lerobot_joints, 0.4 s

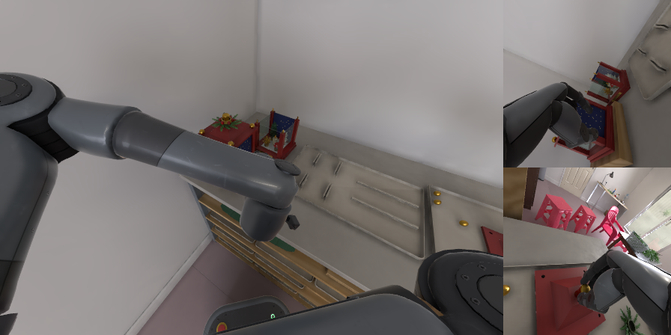R joints 69 125 -112 85 97 -89 145, 113 -769 76, 1 1 -100, -100 -3 -1, 14, tips 17 29 123, 25 59 125, 6 60 124, -13 41 61. L joints 103 30 -86 123 -149 97 -98, 457 -86 146, 61 21 -76, -74 48 -46, 17, tips 17 -23 124, 25 -69 125, 6 -44 75, -13 -40 67. Torso joints 542. Base. Camera 129 -15 518, 68 -13 -72, -18 -98 0
{"right_j1.pos": 69.4, "right_j2.pos": 125.0, "right_j3.pos": -112.3, "right_j4.pos": 84.6, "right_j5.pos": 97.5, "right_j6.pos": -88.6, "right_j7.pos": 145.1, "right_grip.pos": 15, "right_thumb_x.pos": 16.6, "right_thumb_y.pos": 29.1, "right_thumb_z.pos": 123.3, "right_index_x.pos": 24.6, "right_index_y.pos": 59.5, "right_index_z.pos": 124.8, "right_middle_x.pos": 5.6, "right_middle_y.pos": 60.1, "right_middle_z.pos": 124.1, "right_ring_x.pos": -13.3, "right_ring_y.pos": 40.7, "right_ring_z.pos": 60.6, "left_j1.pos": 102.8, "left_j2.pos": 30.2, "left_j3.pos": -85.9, "left_j4.pos": 122.7, "left_j5.pos": -149.3, "left_j6.pos": 96.6, "left_j7.pos": -98.1, "left_grip.pos": 17, "left_thumb_x.pos": 17.0, "left_thumb_y.pos": -23.1, "left_thumb_z.pos": 123.8, "left_index_x.pos": 25.5, "left_index_y.pos": -68.7, "left_index_z.pos": 124.7, "left_middle_x.pos": 5.6, "left_middle_y.pos": -43.8, "left_middle_z.pos": 75.2, "left_ring_x.pos": -13.1, "left_ring_y.pos": -40.4, "left_ring_z.pos": 66.8, "t1.pos": 542.3, "forward.pos": 0.0, "left.pos": 0.0, "turn_left.pos": 0.0}

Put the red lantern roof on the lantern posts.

{"right_j1.pos": 72.0, "right_j2.pos": 132.3, "right_j3.pos": -104.9, "right_j4.pos": 93.1, "right_j5.pos": 89.7, "right_j6.pos": -94.9, "right_j7.pos": 140.0, "right_grip.pos": 0, "right_thumb_x.pos": 18.6, "right_thumb_y.pos": 45.0, "right_thumb_z.pos": 118.8, "right_index_x.pos": 23.6, "right_index_y.pos": 50.6, "right_index_z.pos": 121.8, "right_middle_x.pos": 5.6, "right_middle_y.pos": 54.4, "right_middle_z.pos": 121.4, "right_ring_x.pos": -13.3, "right_ring_y.pos": 41.7, "right_ring_z.pos": 57.1, "left_j1.pos": 102.8, "left_j2.pos": 30.3, "left_j3.pos": -85.8, "left_j4.pos": 122.7, "left_j5.pos": -149.3, "left_j6.pos": 96.6, "left_j7.pos": -98.2, "left_grip.pos": 17, "left_thumb_x.pos": 17.1, "left_thumb_y.pos": -23.1, "left_thumb_z.pos": 123.0, "left_index_x.pos": 25.3, "left_index_y.pos": -68.9, "left_index_z.pos": 124.7, "left_middle_x.pos": 5.6, "left_middle_y.pos": -43.8, "left_middle_z.pos": 75.3, "left_ring_x.pos": -13.2, "left_ring_y.pos": -39.7, "left_ring_z.pos": 66.4, "t1.pos": 542.0, "forward.pos": 0.0, "left.pos": 0.0, "turn_left.pos": 0.0}
